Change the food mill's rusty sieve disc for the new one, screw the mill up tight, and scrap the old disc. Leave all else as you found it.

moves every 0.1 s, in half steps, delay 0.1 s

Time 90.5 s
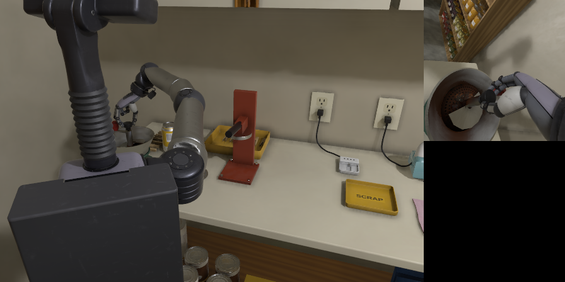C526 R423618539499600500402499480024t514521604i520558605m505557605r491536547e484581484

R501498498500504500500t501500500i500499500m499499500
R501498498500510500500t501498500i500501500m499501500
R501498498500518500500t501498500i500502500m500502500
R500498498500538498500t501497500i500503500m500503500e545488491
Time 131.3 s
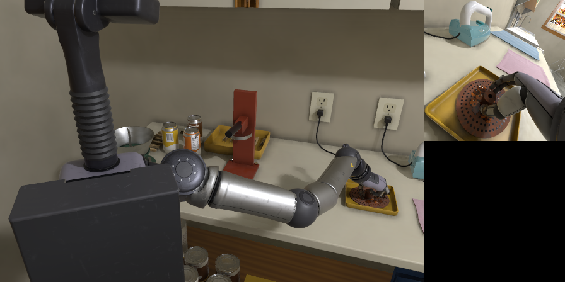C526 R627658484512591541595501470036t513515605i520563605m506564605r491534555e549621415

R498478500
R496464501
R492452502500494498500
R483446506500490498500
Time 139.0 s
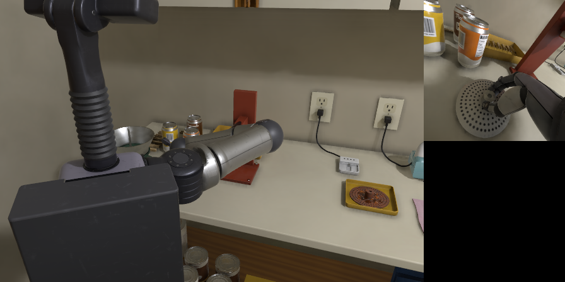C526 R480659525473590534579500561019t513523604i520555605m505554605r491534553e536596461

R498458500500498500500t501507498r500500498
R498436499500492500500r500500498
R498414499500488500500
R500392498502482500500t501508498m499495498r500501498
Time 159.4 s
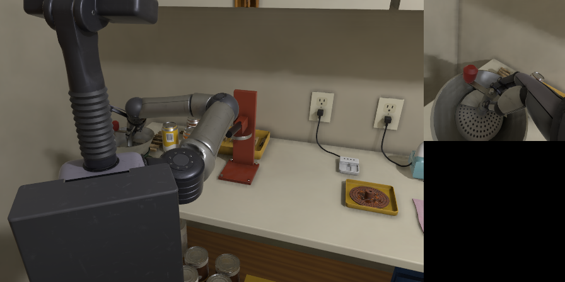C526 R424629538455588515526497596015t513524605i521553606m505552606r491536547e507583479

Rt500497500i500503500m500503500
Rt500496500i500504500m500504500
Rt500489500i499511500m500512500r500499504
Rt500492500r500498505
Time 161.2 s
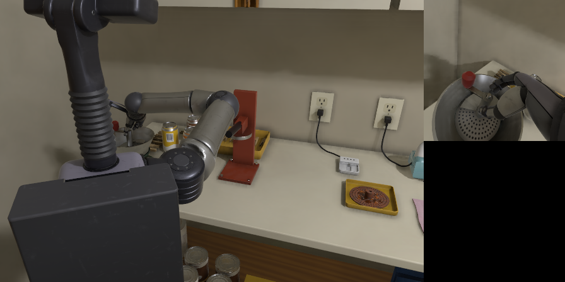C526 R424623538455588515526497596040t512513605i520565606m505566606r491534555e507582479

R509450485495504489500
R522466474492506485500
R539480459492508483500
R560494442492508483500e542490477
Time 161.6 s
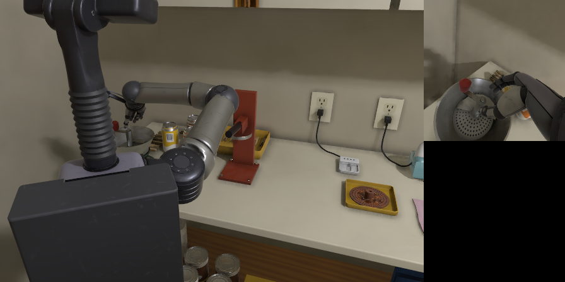C526 R426616537459590514528497596040t512513605i520565606m505566606r491534555e507577478

R575504428492508483500e559500471
R588514416492508483500e571510464
R599520408492508483500
R603530402491508482500
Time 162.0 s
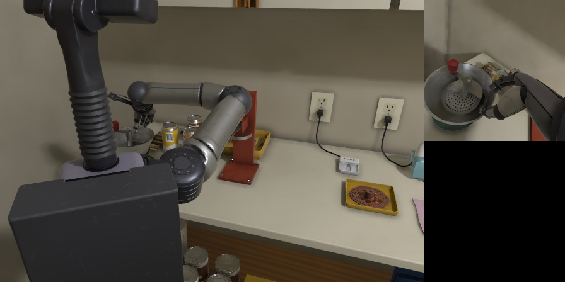C526 R439617525468594512532499595040t513513605i520565606m505566606r491534555e515576473

R603538400491510480500
R596548406490510478500
R590558414488512476500
R576570425488512476500
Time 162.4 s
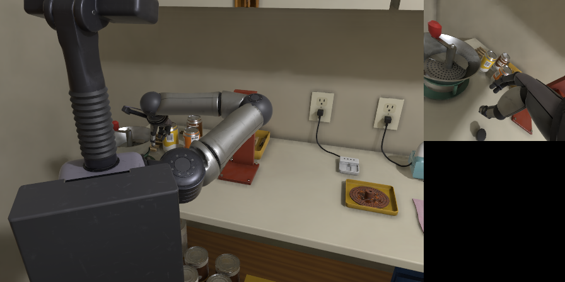C526 R456623510479597509537499593040t513513605i520565606m505566606r491534555e528579465

R563578439488512476500
R544582454488510478500e510530498
R529582468491510480500
R516576482491508482500
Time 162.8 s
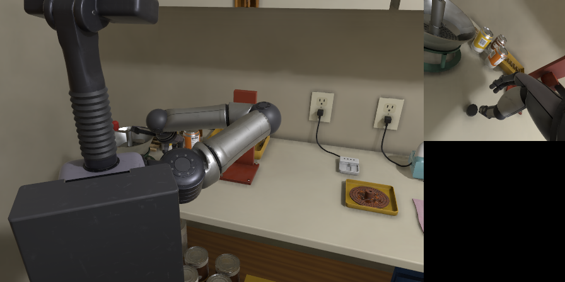C526 R466636501492600504543500590040t513513605i520565606m505566606r491534555e533584462

R508568490494506485500
R503556495495504489500
R499544496
R498528499
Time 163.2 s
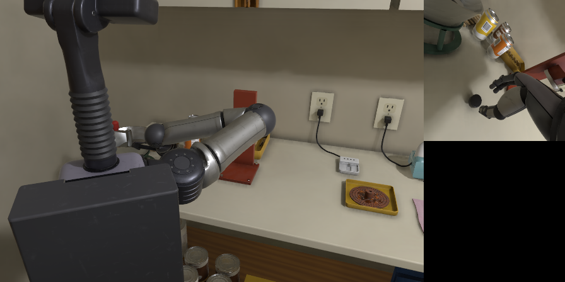C526 R468646499500600500546500589040t513513605i520565606m505566606r491534555e531586465

R498514499
hold
hold
hold
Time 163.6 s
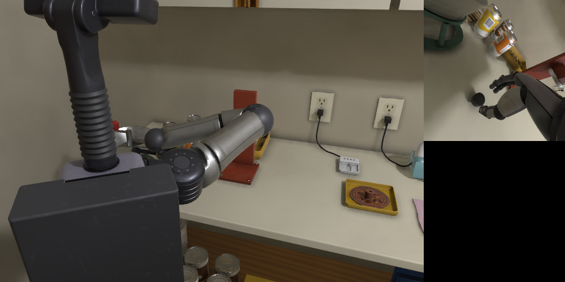C526 R468649499500600500546500589040t513513605i520565606m505566606r491534555e530587466

hold
hold
hold
R498500500
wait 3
R498510500
R499522502
R499536502
R499542502
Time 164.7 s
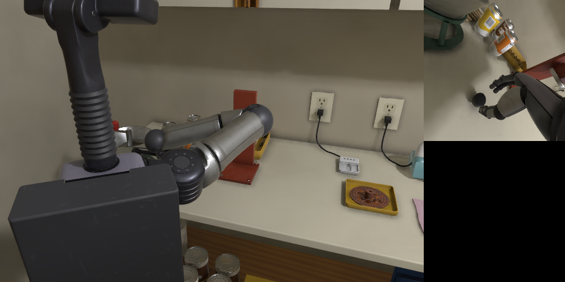C526 R468651499500600500546500589040t513513605i520565606m505566606r491534555e529587467

R498540500
R498534499
R498522499
hold
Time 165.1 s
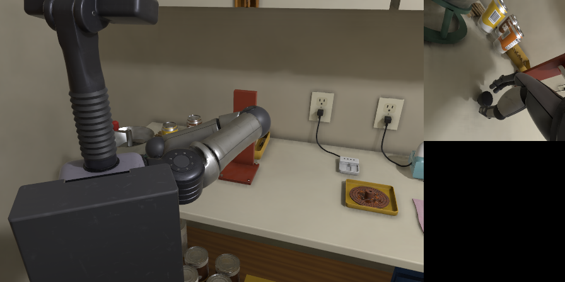C526 R468657500500600500546500589040t513513605i520565606m505566606r491534555e528589468

hold
hold
hold
Rt500506500i500494500m500494500
hold
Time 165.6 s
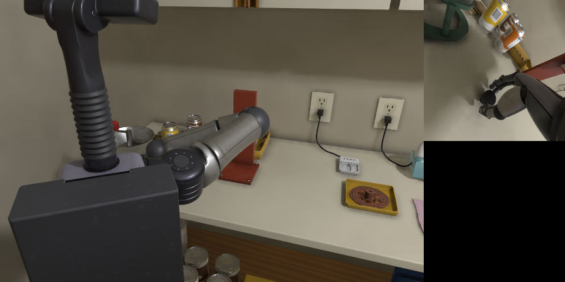C526 R468659500500600500546500589039t513513605i520565606m505565606r491534555e528590469

Ri500494500m500494500
Rt500505500i500494500m500494500
Rt500505500i500494500m500494500
Rt500501499i500498499m500498499
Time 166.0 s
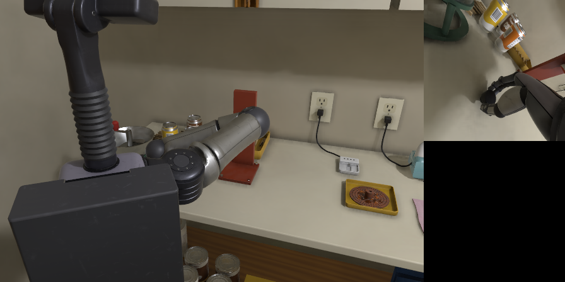C526 R468659500500600500546500589028t513518605i520558606m505559606r491534555e528590469

Rt501508498i499497499m500497498r500500499
Rt501515496i499494498m500495497r500500497
Rt501518495i499492498m500493497
Rt501516496
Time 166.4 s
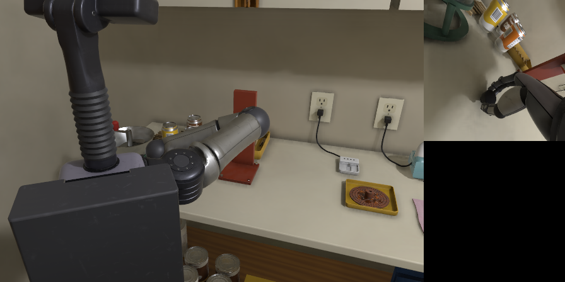C526 R468659500500600500546500589025t513519604i520557605m505558605r491534554e528590469

R498492499m500492498r500500498
R498480499r500500498
R498464499500492500500r500500498
R498454500500478500500m499492497r500500498
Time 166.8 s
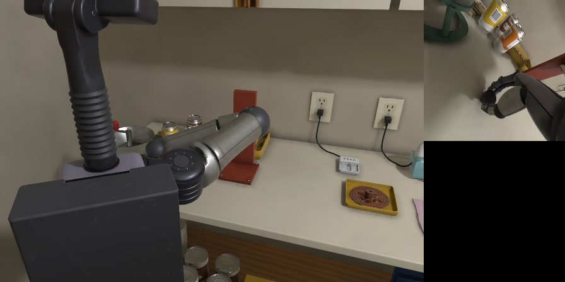C526 R468658500500600500546500589025t512520604i520557605m506558605r491534551e528589468

R498446500500462500500
R495438503500448500500r500501498
R487432507500438500500
R481428513500430500500
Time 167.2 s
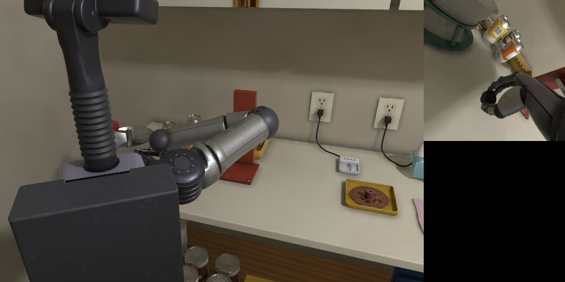C526 R467649500500600500527500596024t512520604i520557605m505557605r491535549e533588463

R472426521500426500500t502516496r500501499
R466426529500422500500
R457428535502422500500e511496487
R451428543502420500500
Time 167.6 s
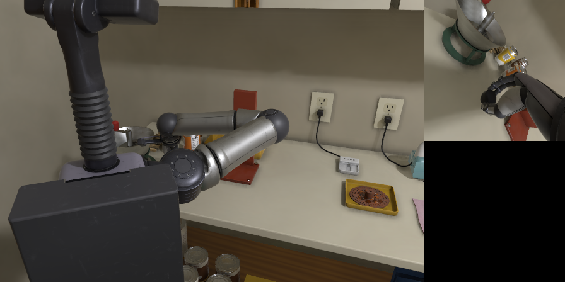C526 R463637503500600499487501599024t513520604i520557605m505557605r491536548e538587457

R442432549502420500500
R434434558500420502500
R423436564500422502500
R415438573500422502500
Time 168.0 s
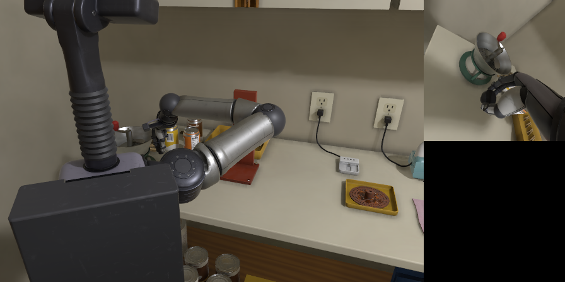C526 R456628510501600499451501587024t513520604i520557605m505557605r491536548e536584459

R407440581502422501500e413470571
R398440589502422501500e390480581
R398444587502422501500e380494579
R402452580502422501500e370504574
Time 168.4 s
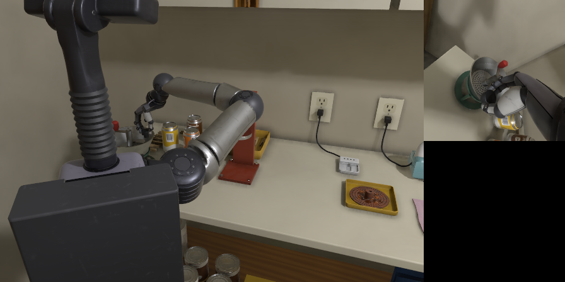C526 R440617525501600499416501554024t513520604i520557605m505557605r491536548e523578469

R417464566500426502500e375514560
R434476551500432502500
R453486536501440504500
R468494522501450504500
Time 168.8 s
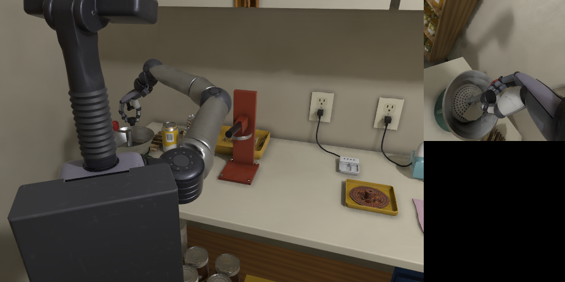C526 R427612535501600499402501517024t513520604i520557605m505557605r491536548e502579480

R479498514502460501500
R485500508502466500500
R491502504502470500500
R492504502502472500500
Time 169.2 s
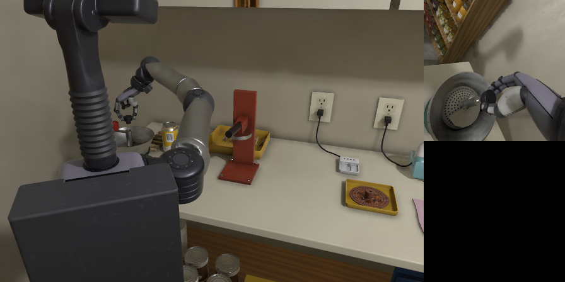C526 R424612538500600500400500497024t513520604i520557605m505557605r491536548e490581483

R494508501502476500500
R496512501500482500500
R498512499500488500500
hold
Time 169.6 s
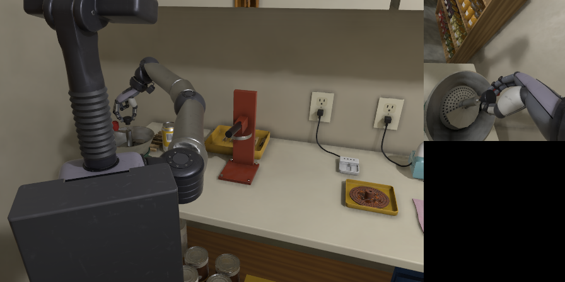C526 R423613539500600500402500483024t513520604i520557605m505557605r491536548e484583484

hold
hold
hold
Rt501515496i499491497r500501499
hold
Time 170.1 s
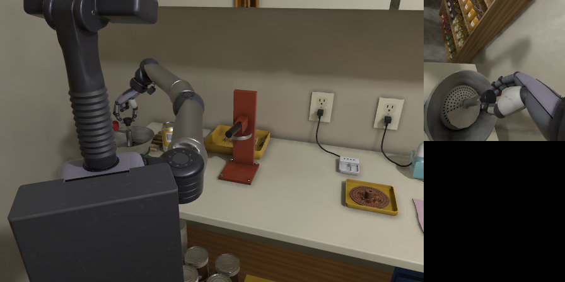C526 R423614539500600500402500480024t513520604i520557605m505557605r491536548e483583484

R499500496
hold
hold
R499498496
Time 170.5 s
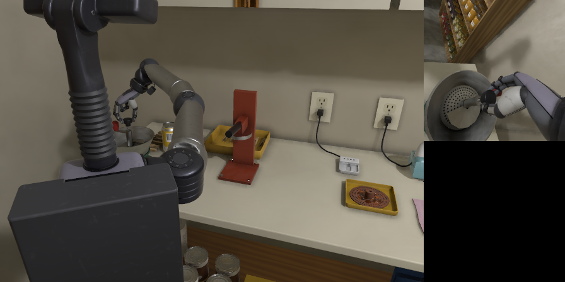C526 R423615539500600500402500480024t512520604i520556605m505557605r491537547e483583484

R499498496500498500500
hold
hold
R498502499
R498506499
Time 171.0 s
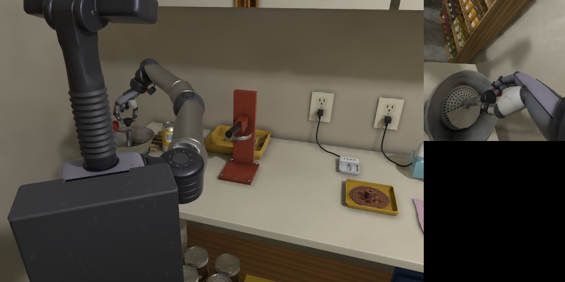C526 R423615538500600500402500479024t512520604i520556605m505557605r491537547e483584484

R497510497
R499512496
R499512496
R500510498
